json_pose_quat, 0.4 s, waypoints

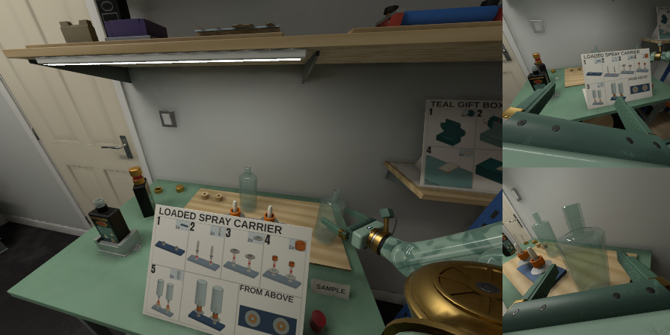R 327 -562 150, 96 -20 -18, -21 -98 0, 109. L 415 230 287, 48 -85 -22, -87 -42 -25, 110. Base. Head -36 28. Camera 151 -55 574, 71 -53 -46, -59 -80 0
{"right": {"position": [0.327, -0.562, 0.150], "rotation": [0.065, 0.763, -0.081, 0.638], "gripper": 0.109}, "left": {"position": [0.415, 0.230, 0.287], "rotation": [0.244, 0.618, -0.478, 0.575], "gripper": 0.110}, "base": [0.000, 0.000, 0.000], "head": [-0.636, 0.480]}

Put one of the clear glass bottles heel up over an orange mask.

{"right": {"position": [0.360, -0.570, 0.111], "rotation": [0.070, 0.767, -0.084, 0.633]}, "left": {"position": [0.414, 0.230, 0.287]}}
